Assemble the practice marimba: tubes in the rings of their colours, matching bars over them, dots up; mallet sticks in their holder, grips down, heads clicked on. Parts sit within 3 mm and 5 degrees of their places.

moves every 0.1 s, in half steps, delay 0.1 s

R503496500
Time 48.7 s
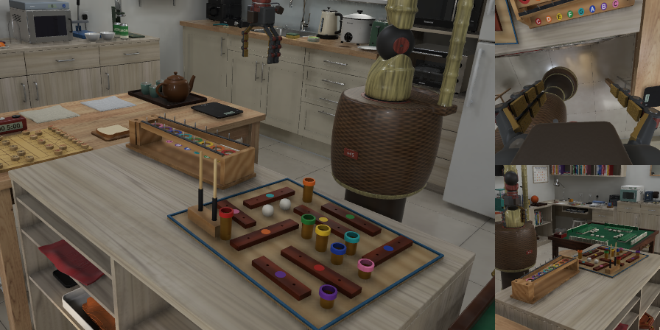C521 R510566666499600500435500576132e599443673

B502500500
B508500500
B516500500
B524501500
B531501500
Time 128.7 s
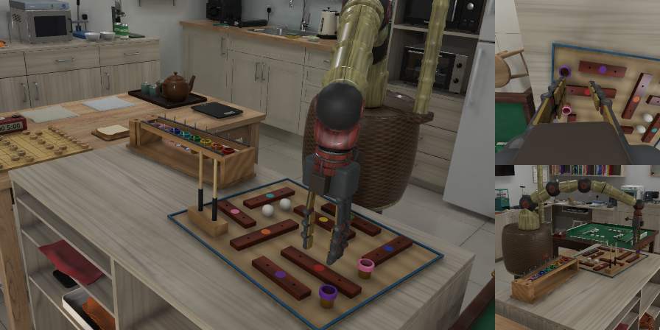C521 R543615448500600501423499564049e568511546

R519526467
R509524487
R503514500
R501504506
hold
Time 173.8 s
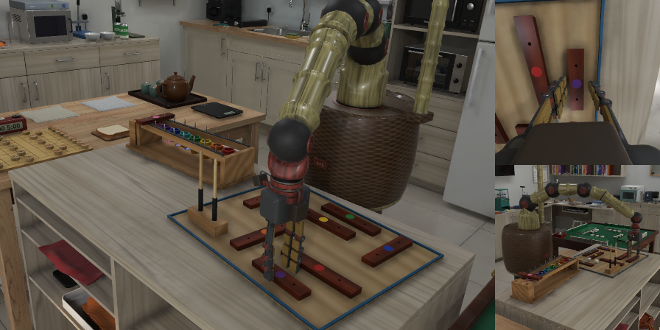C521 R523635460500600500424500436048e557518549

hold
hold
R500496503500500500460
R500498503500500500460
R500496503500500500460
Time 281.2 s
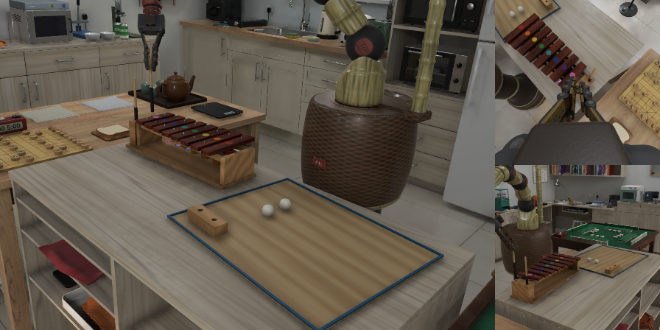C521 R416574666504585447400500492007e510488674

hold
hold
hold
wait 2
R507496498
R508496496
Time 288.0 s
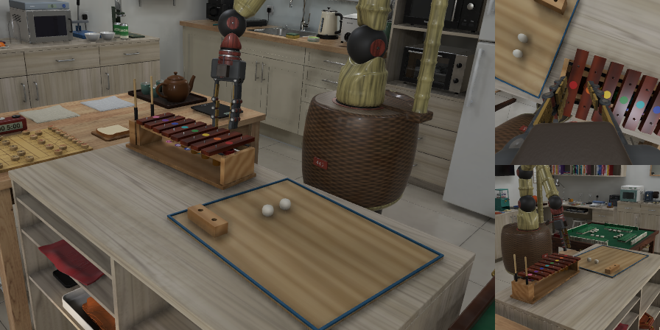C521 R487599588495598479408504540045e557456632

R572526421509514494500
R574526423509514494500
R572528421508514496500
R573528424508514496500
R573528424508514496500
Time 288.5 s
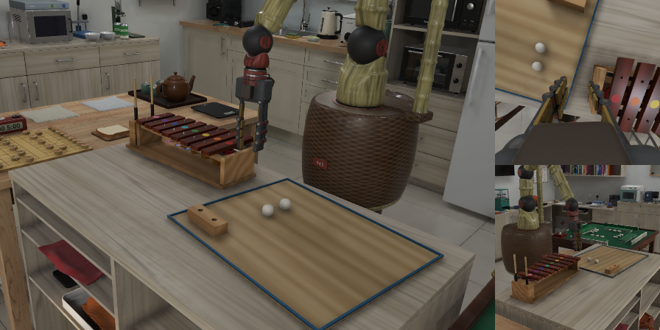C521 R507607567496599489414502552045e560457619

R570530425508514496500
R569534426508514496500
R565538431506512495500
R556540440505510496500
R543540455504508498500
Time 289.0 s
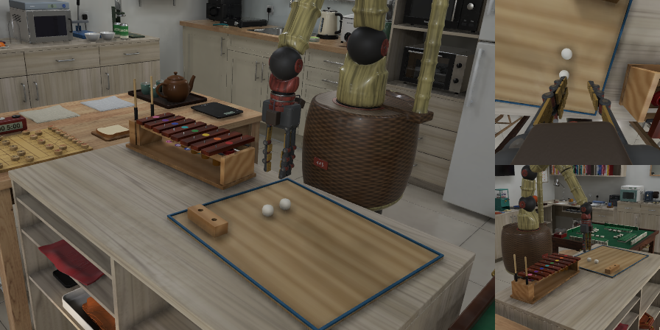C521 R525617547498600498421500562045e562463601

R527536473502506497500
R511530488
R503520500
hold
hold
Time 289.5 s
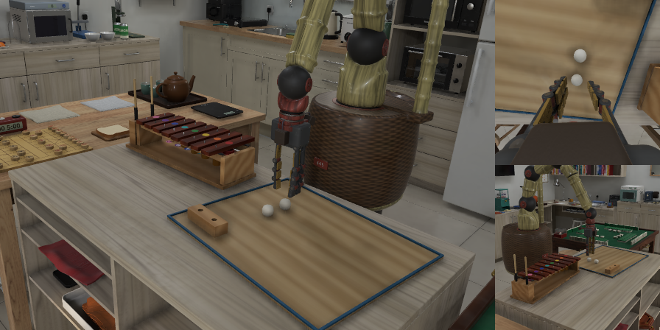C521 R531626541500600500424500564045e562470592

hold
hold
hold
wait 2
R496498505
hold
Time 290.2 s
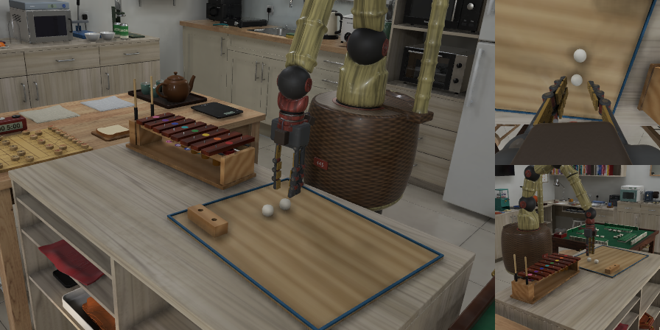C521 R530626541500600500423500564045e562470592

hold
hold
R502510504
R501524506
R501534506
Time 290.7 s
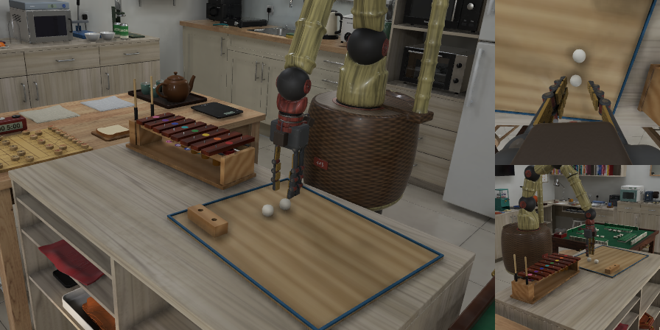C521 R530628542500600500424500564045e561471591

R499536502
R500532503
R502522501
R500510503
hold
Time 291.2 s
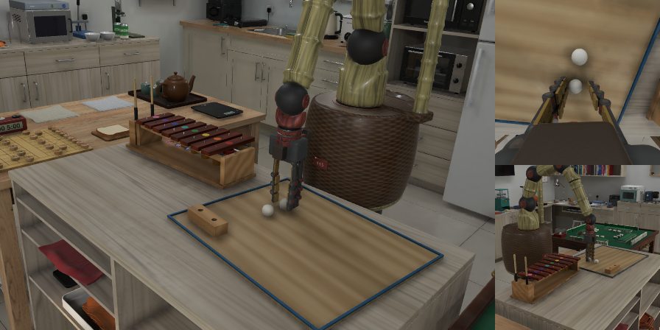C521 R530636542500600500424500564045e558477587

R500496503
R500496503500502500460
R500496503500502500460
R500496503500500500460
hold
R500498503500500500460
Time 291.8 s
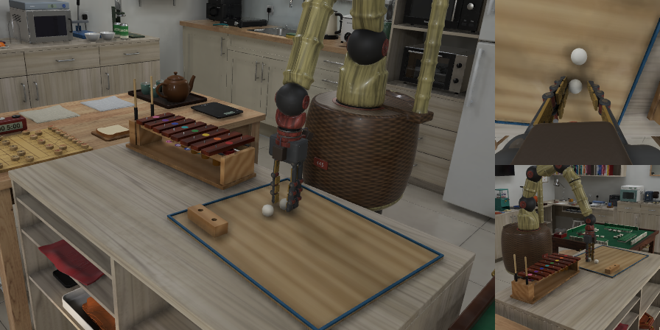C521 R530636542500600500424500565042e558477587

R500498503500500500465
hold
hold
hold
hold
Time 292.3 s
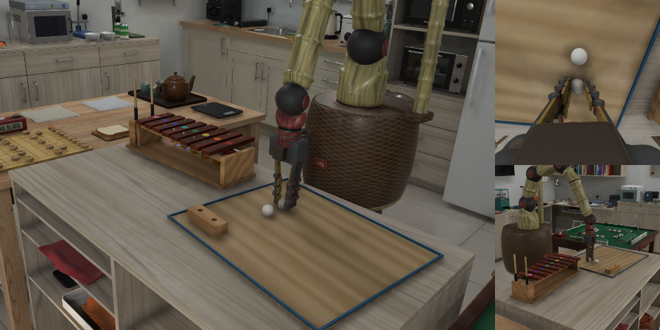C521 R530636542500600500424500565029e558477587

R500494503
R500482503
R496466505
R485444514
R470430528
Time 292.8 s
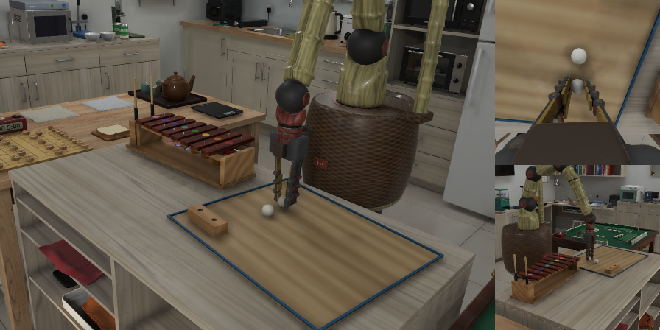C521 R530633542500600500424500565029e559475589

R453426545
R439432557500500500500
R432440562
R428446564
R426452567
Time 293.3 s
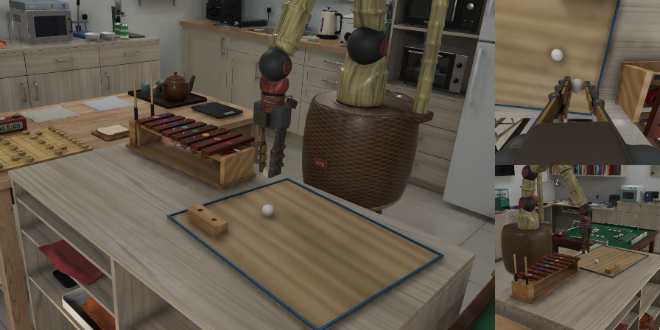C521 R517616554500600499424501565029e558464603

R425456569
R424458571
R424458571500500503500
R424458571
R424460571
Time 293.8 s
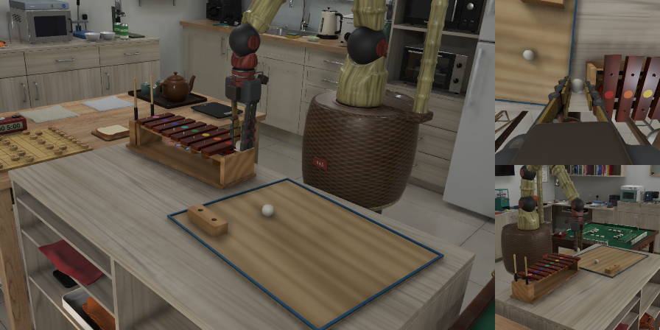C521 R497605571500600499424500565029e554459615

R424460571
R422460569
R422460569
R425460569
R425460569
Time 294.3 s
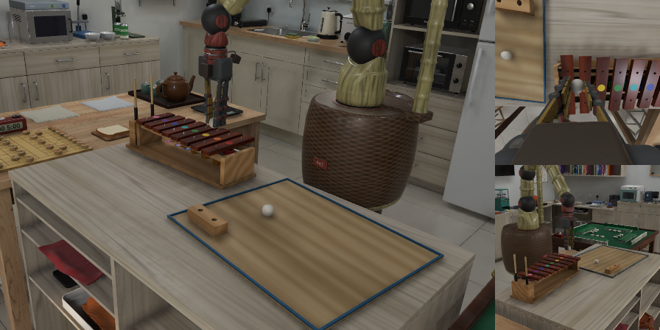C521 R476595589499600499424500565029e548457624

R425460569
R425460569
R425460569
R425460569500500503500
R426460567
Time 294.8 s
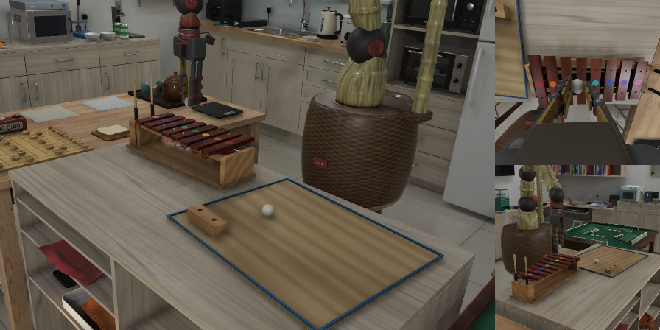C521 R456584607499600499424500565029e541458632

R427460566
R427460566
R429460567
R428460569
R428460569
